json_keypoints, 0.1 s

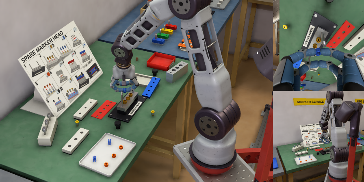R 468 -438 111, -11 -26 -96, 93 -36 -1, 8, tips 18 -12 130, 18 12 130, -18 6 131, -18 -6 131. Base. Camera 1003 909 1078, -33 -76 -56, -91 41 0
{"arm": {"points": [480.4, -407.3, 226.0, 454.6, -433.0, 110.8, 480.5, -443.0, 110.6], "thumb": [18.4, -12.1, 130.3], "index": [18.4, 11.6, 130.1], "middle": [-18.4, 5.7, 131.0], "ring": [-18.4, -5.7, 130.9]}, "base": [0.0, 0.0, 0.000]}

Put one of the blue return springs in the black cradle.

{"arm": {"points": [480.5, -406.7, 194.8, 458.2, -434.5, 79.8, 476.8, -441.7, 79.6], "thumb": [18.4, -7.7, 128.1], "index": [18.4, 5.5, 126.5], "middle": [-18.4, -1.9, 127.0], "ring": [-18.4, 1.8, 126.9]}, "base": [-0.1, 0.1, 0.000]}
